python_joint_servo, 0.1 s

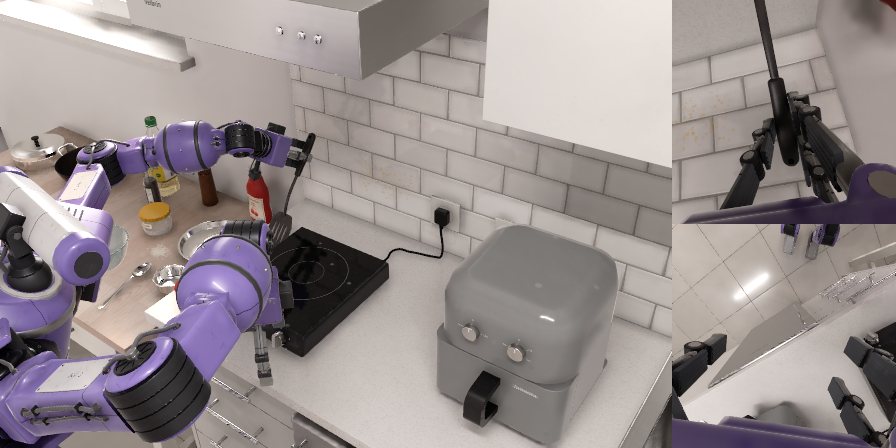R joints 136 66 -91 119 -64 82 -102, 450 -55 249, 0 0 -100, 0 100 0, 128. L joints 0 89 28 97 43 -63 61, 565 698 226, 58 58 -57, -70 71 1, 23. Torso joints 468. Camera 533 -961 1133, 5 82 -57, 99 -11 -7
right.servo_j([2.372, 1.159, -1.586, 2.078, -1.123, 1.428, -1.786])
right.gripper.move(0.128)
left.servo_j([0.000, 1.551, 0.488, 1.700, 0.751, -1.099, 1.061])
left.gripper.move(0.023)
torso.move(0.468)

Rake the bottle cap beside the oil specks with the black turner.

left.servo_j([-0.020, 1.548, 0.522, 1.724, 0.817, -1.160, 1.038])
left.gripper.move(0.000)
